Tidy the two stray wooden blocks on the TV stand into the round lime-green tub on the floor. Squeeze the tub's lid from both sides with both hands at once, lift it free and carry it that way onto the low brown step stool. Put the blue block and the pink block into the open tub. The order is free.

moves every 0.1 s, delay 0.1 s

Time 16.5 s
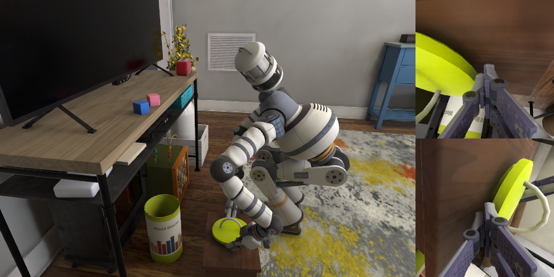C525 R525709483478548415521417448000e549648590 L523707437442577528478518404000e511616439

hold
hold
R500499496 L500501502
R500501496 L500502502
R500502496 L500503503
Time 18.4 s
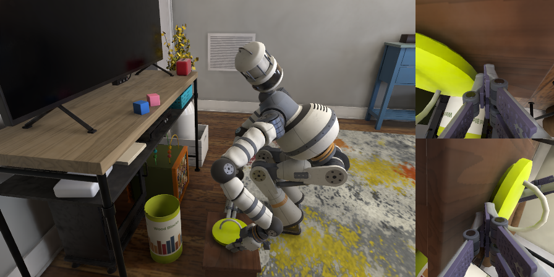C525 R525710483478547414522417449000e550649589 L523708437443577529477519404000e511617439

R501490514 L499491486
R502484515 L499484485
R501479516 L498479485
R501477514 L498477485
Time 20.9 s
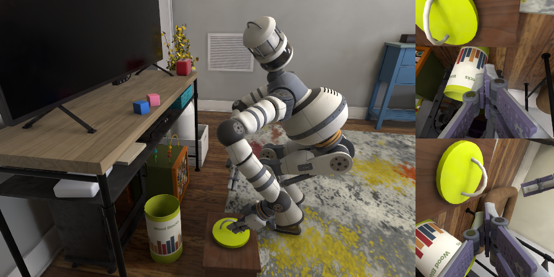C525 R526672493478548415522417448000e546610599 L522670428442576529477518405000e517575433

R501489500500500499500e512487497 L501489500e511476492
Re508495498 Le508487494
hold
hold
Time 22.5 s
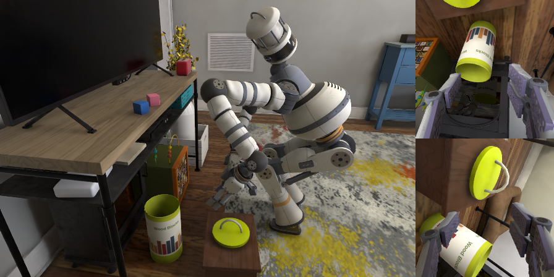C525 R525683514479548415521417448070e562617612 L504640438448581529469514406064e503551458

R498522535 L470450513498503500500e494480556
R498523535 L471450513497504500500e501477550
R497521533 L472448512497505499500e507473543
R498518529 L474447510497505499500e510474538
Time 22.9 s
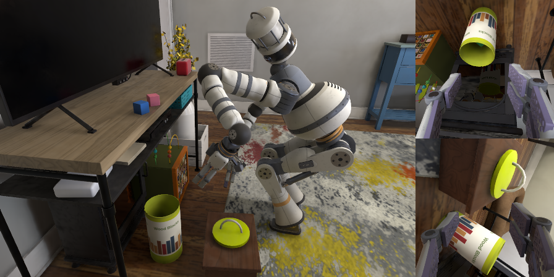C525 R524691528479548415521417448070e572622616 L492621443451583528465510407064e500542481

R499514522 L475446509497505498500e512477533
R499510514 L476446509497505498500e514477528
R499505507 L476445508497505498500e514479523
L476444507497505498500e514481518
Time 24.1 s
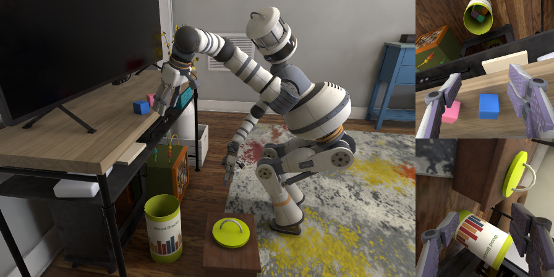C525 R524697536478548415521417448070e576624616 L462559454466591522447501415064e512522500

L456481521497502497500e494504481
L459490521497501498500e492507480
L468497517498501499500e493508484
L479501512
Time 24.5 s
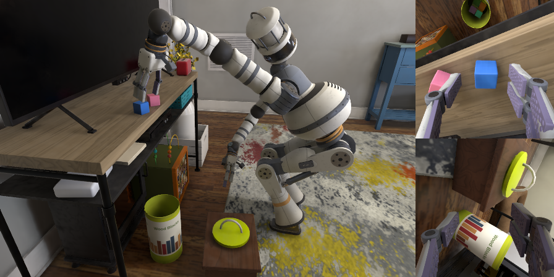C525 R524697536479548415521417448070e576624617 L446552462472594519445500417064e510523492

L489502506
L495501503
hold
hold
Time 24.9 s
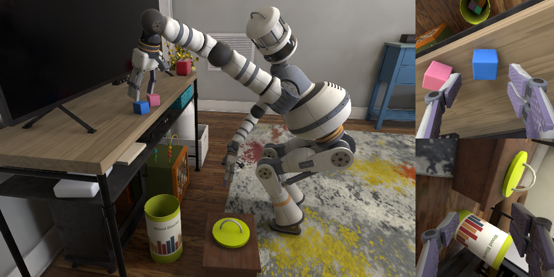C525 R524697536478548415521417448070e576624616 L442552464472594519444500417064e509525489

L500500500500500500500
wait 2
L499503500500500500506
L498506500
L498512501
L497517502500501500500
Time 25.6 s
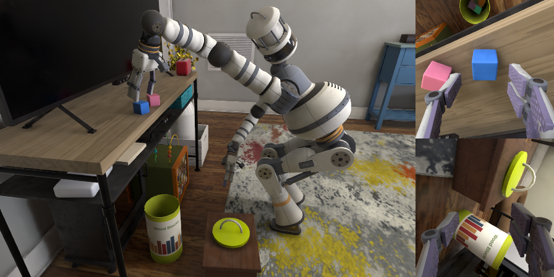C525 R524697536478548415521417448070e576624616 L441553464472594519444500417064e509525490

L497519502
L497519501500501500500
L498514501
L498510501
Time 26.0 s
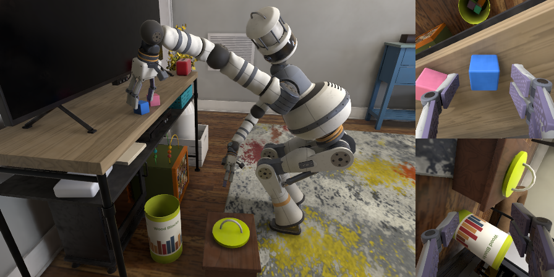C525 R524697536478548415521417448070e576624616 L440560465472594519444500417070e507528493

L499505501
hold
hold
hold
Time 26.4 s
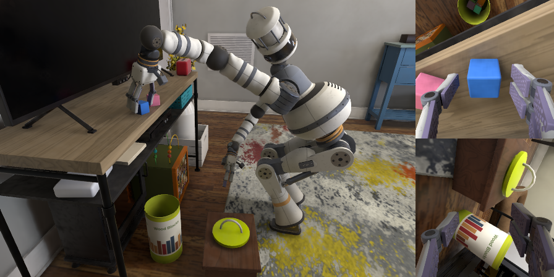C525 R524697536478548415521417448070e576624616 L440563465472594519443500418070e507529494

L500500500500500500460
L500500500500500500460
L500500500500500500460
hold
L500500500500500500460
L500500500500500500460
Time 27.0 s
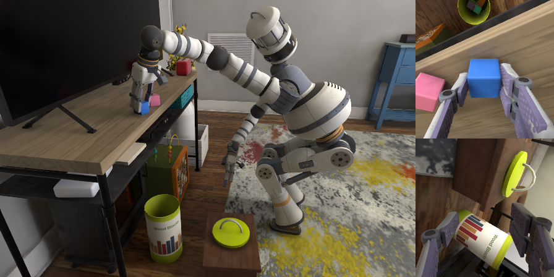C525 R524697536478548415521417448070e576624616 L440563465472594519443500418039e507529494

L500499500
L500495500
L500490500
L500482500
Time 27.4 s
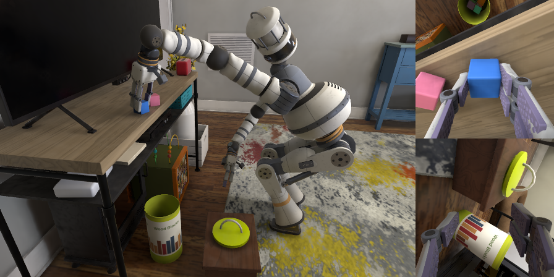C525 R524697536478548415521417448070e576624616 L440562465472594519443500418039e507529494

L500477500
L500479499
L501485500
L500493500
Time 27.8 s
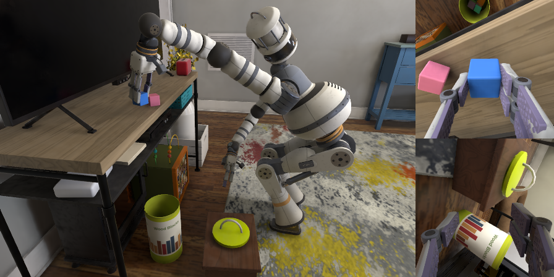C525 R524696536478548415521417448070e576624616 L440554465472594519443500418039e508526489

hold
hold
hold
L506499501e500501509
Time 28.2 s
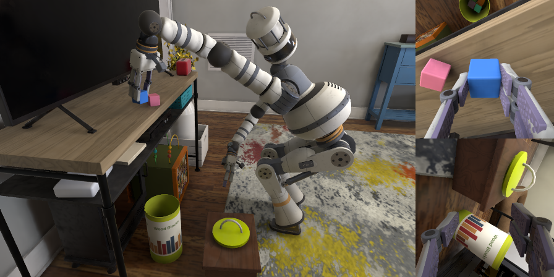C525 R524697536478548415521417448070e576624616 L440553465472594519443500418039e509525488

L515498503500499500500
L529498505500497501500
L540501507500495501500
L548510508499495501500e517498551
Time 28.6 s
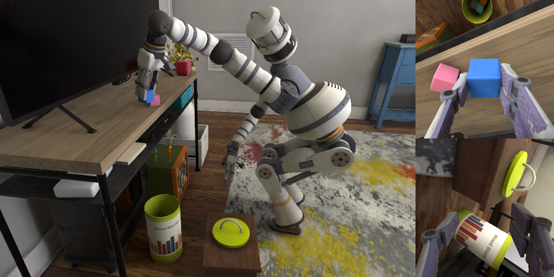C525 R524697536478548415521417448070e576624616 L447552466469593519446499416039e510524496

L549521509499495500500e515505548
L542535507499496500500e511512542
L532544506500497499500e506517533
L519554504500498499500e499522523
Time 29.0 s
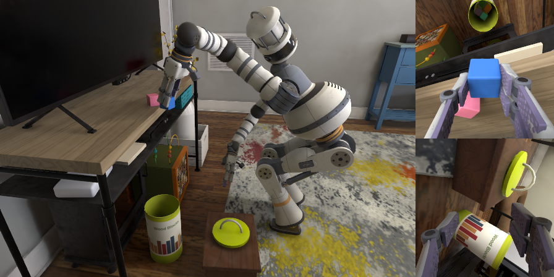C525 R524696536478548415521417448070e576624616 L464562469465592516451497413039e517525515

L509559502e494525516
L500561501e491527511
L494561500499501500500e488530506
L491560500
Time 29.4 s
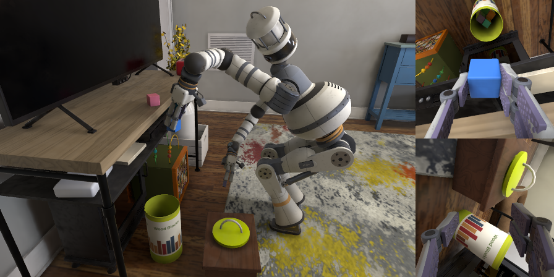C525 R524697536478548415521417448070e576624616 L467585470465592516452498412039e515534522

L490560499499501500500
L489559499499501500500e488531498
L489559499499501501500e488534497
L489560499499501501500e489535496
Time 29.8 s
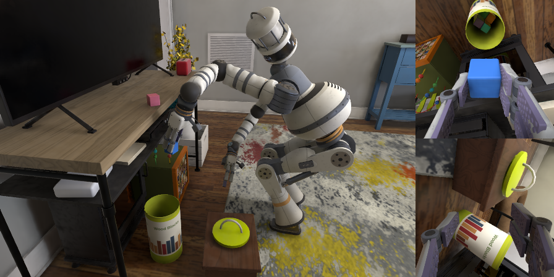C525 R524697536478548415521417448070e576624617 L463608470466593516450497413039e510546522

L489559500e491533495
L489559500499500500500e492534494
L489559500499500499500e493535492
L489560501499499497500e495536492
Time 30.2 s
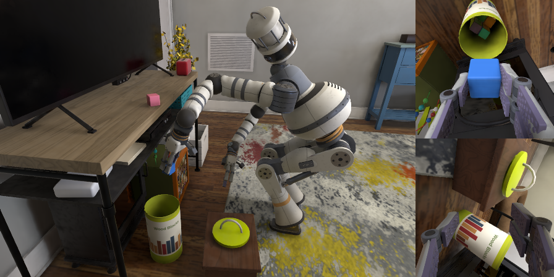C525 R524697536478548415521417448070e576624616 L459632470466593516450496414039e506559520

L490560502498497496500e497535492
L491560504497495494500e499534492
L492557505497493492500e500533491
L493550507497492490500e501529491
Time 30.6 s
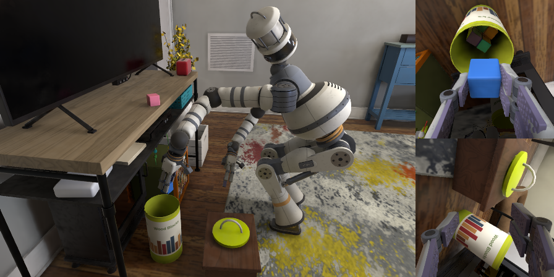C525 R524697536478548415521417448070e576624616 L455656471473595512453498412039e504573517

L495541507497492490500e501524491
L497527506497493492500e501516493
L499515504498495495500e501510496
L499506502499497497500
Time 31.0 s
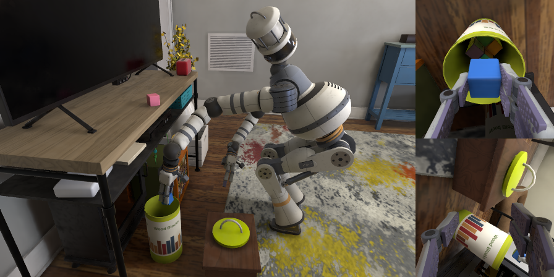C525 R524697536478548415521417448070e576624616 L454670473484599506462500407039e505583513

hold
hold
hold
L499504500501499501500
L497509501
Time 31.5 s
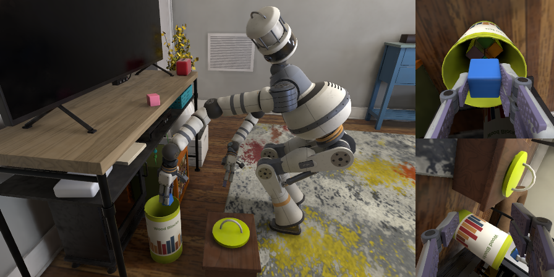C525 R524697536478548415521417448070e576624616 L453671474486599506464500407039e505584512

L495517502501498502500
L492524503502497504500
L491530504502495505500
L490534505503495506500
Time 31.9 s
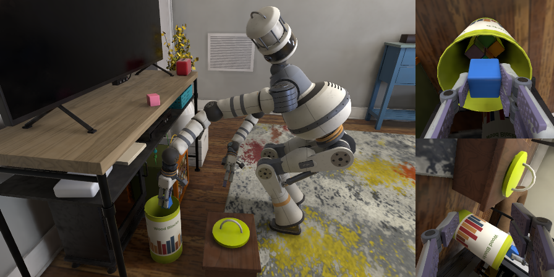C525 R524697536478548415521417448070e576624616 L451677474483598507466501406039e505587509

L491535506503494506500
L492535506503494507500e507525487
L493534507502494507500
L494533508502494507500
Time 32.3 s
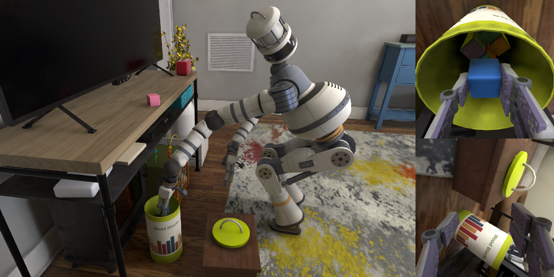C525 R524697536478548415521417448070e576624616 L448693477475596509474503403039e507599502

L494528507502495506500
L495523505502497505500
L496518503
L497513502
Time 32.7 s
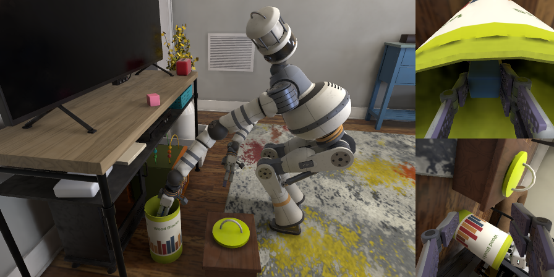C525 R524697536478548415521417448070e576624616 L446703479468594510479503402039e509604497

L498508501
L498505501
hold
L500501500
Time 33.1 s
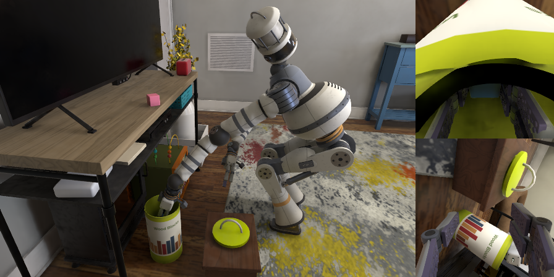C525 R524697536478548415521417448070e576624616 L445706480467594510480503402039e511608492

hold
hold
L500500500500499500513
hold
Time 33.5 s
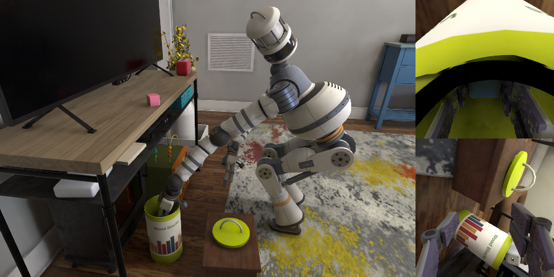C525 R524697536478548415521417448070e576624616 L445707480467594510480503402039e511608492

hold
hold
hold
hold
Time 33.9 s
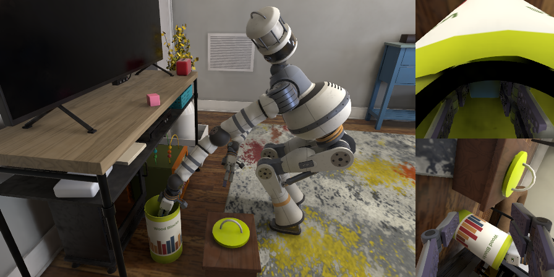C525 R524697536478548415521417448070e576624616 L445707479467594510481503402044e511608492

hold
L501497500
L502493499500501499500
L503485498499502498500
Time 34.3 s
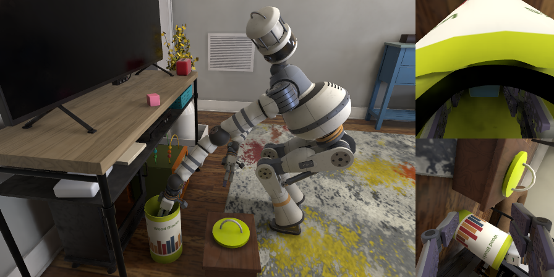C525 R524697536478548415521417448070e576624616 L445706479467594510480504402052e511608493

L504476495499503497500
L507466494498504495500e491476526
L509458492497506493500
L511452491496507492500
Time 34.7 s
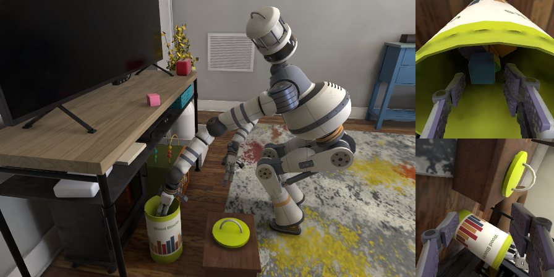C525 R524697536478548415521417448070e576624616 L447696477472595510476503403052e508601500

L512448492496508492500
L514447497498510493500e496467523
L515448504500512496500e499468524
L517448511503514500500e502467525
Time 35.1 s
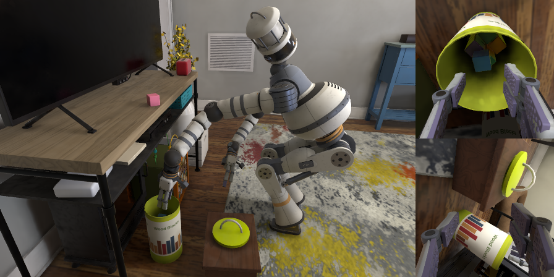C525 R524697536478548415521417448070e576624616 L452676475481598509465501407052e505587510

L517448517505515503500e504466524
L515446518506516505500e505466521
L514444516506516505500e505465517
L512443511505514505500e505465513
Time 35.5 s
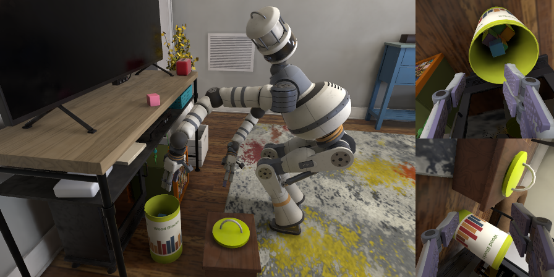C525 R524697536478548415521417448070e576624616 L458655481478596518446504416052e507574520

L511441507503511505500e505465509
L510439502502510504500e505465506
L508439499502509503500e505465503
L507439497501508503500e505466500
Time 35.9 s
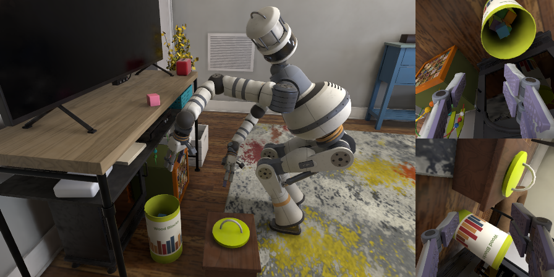C525 R524697536478548415521417448070e576624616 L463631483474593525434502425052e509561525

L507439495501506503500e505468498
L506440494500506503500
L505439492500506503500
L505439492500505503500e507468493
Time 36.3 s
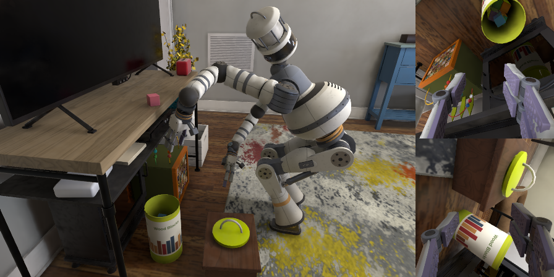C525 R524697536478548415521417448070e576624616 L465608481472592528428499431052e512548525

L505440491500505503500e507470491
L505440491499505503500e507471489
L504439491499505503500e509470489
L502438492499505503500e509470486
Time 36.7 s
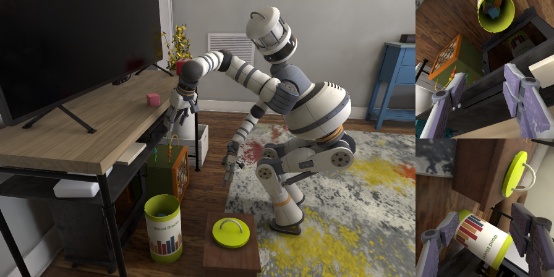C525 R524697536478548415521417448070e576624617 L467584478469591529424494436052e515535522

L499440494499506502500e508472483
L493441497499506501500e506475480
L486445501499507500500e503479477
L475456508499508498500e497487475
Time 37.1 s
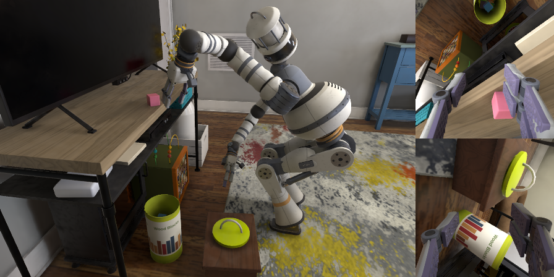C525 R524697536478548415521417448070e576624616 L466561477469590530419492442052e518525517

L466469515499508495500e491494471
L461487520498507494500e485503472
L461500521498505494500e483509472
L469507518499504496500e485511478
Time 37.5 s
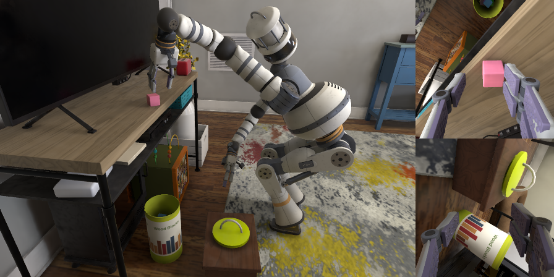C525 R524697536478548415521417448070e576624616 L453550482480593530413497451052e515522506

L479507512500502497500
L490504506
L496502502
hold
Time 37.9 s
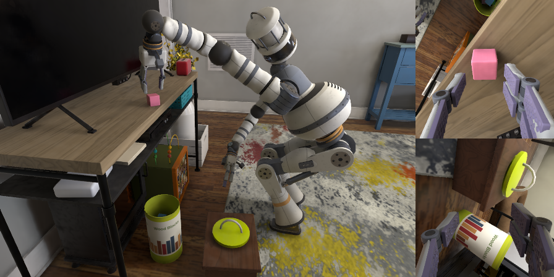C525 R524697536478548415521417448070e576624617 L446553487485594530412501453052e510525498

hold
L499503500500500501518
L499506501
L499512502
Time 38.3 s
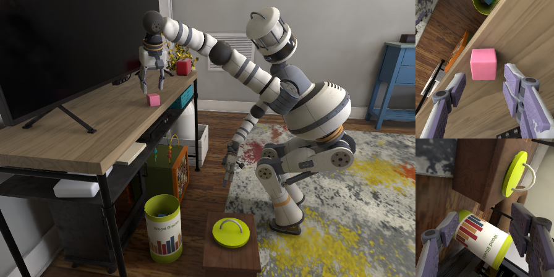C525 R524697536478548415521417448070e576624617 L446553487484594530412500453052e510525499

L499517502500499499500
L499519502
L499518502500499500500
L500514502
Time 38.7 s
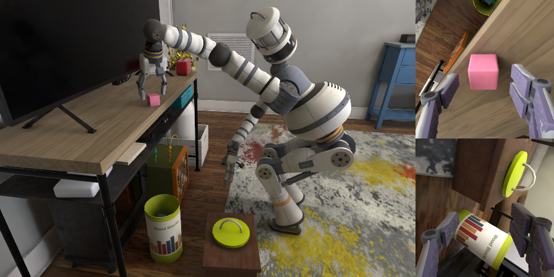C525 R524697536478548415521417448070e576624617 L446560488484594530412500452070e510527503

L500510501500499500500
L500505501
hold
hold
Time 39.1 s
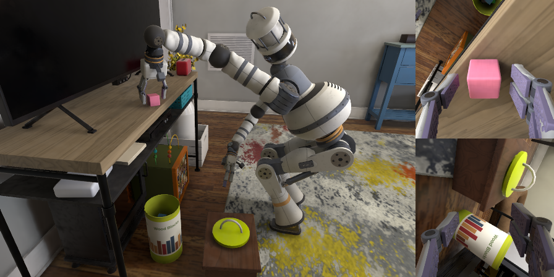C525 R524697536478548415521417448070e576624617 L446563488484594530412500452070e510529505

hold
L500500500500500500460
L500500500500500500460
L500500500500500500460
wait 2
L500500500500500500460
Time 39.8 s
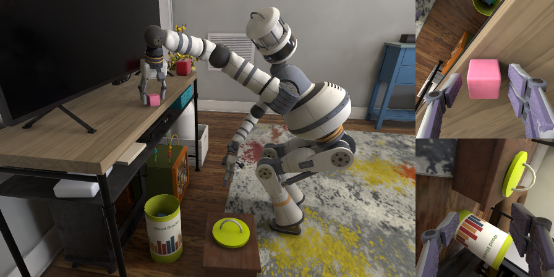C525 R524697536478548415521417448070e576624617 L446563488484594530413500452053e510529505

L500500500500500500460
hold
L500498500
L500493500
L500486500
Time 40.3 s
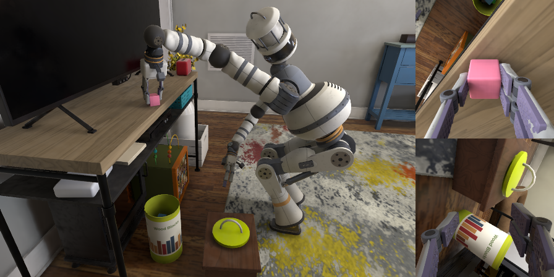C525 R524697536478548415521417448070e576624617 L446563488484594530413500452039e510529505

L500479500
L500478500
L500482500
L500489500
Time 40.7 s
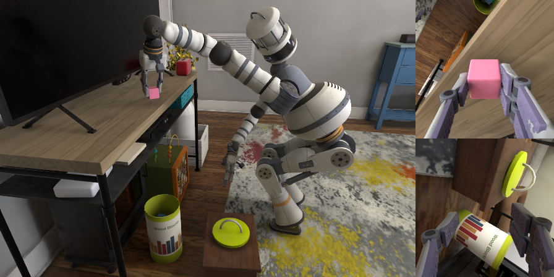C525 R524696536478548415521417448070e576624617 L446555488484594530412500452039e510526501

hold
L500498500
hold
hold
L505498497500499500500e501502506
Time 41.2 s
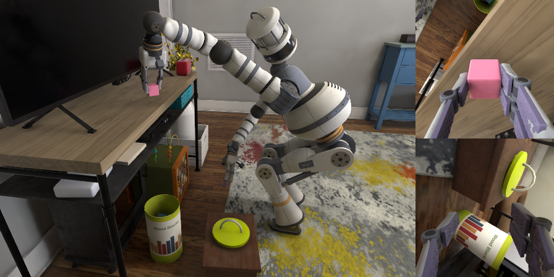C525 R524697536478548415521417448070e576624617 L446553488484594530412500452039e511525499

L513497493500498500500
L524497488500496499500
L534501483500495497500
L538512479499494497500
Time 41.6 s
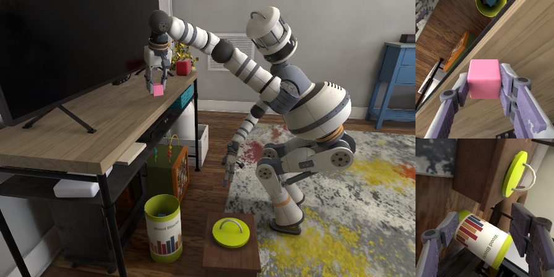C525 R524697536478548415521417448070e576624616 L452552485482594530414500448039e512524503

L538525478498494497500e506506524
L530538481497495497500e500514522
L522548484497497497500e495520518
L513555487497498498500e492523514
